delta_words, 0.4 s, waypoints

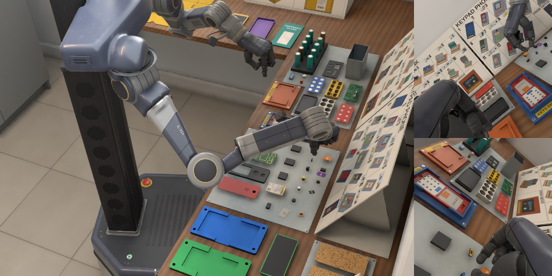R 245 1184 1179, -1 100 2, 43 -1 90, 1, tips 15 33 123, 16 56 124, 7 43 73, -10 40 65, -21 39 59. L 115 1116 1463, 27 95 -16, -81 32 50, 0, tips 21 -44 80, 18 -48 124, 6 -44 74, -10 -40 66, -22 -38 59. Base. Camera 1992, -4 69 72, 100 6 0

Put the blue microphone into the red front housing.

R right 3 near 16 tipright 1 open 3t499499501i499505501m500500500r500500500l501500501 L right 0t500500500i499499501m500500500r500500501l500500500
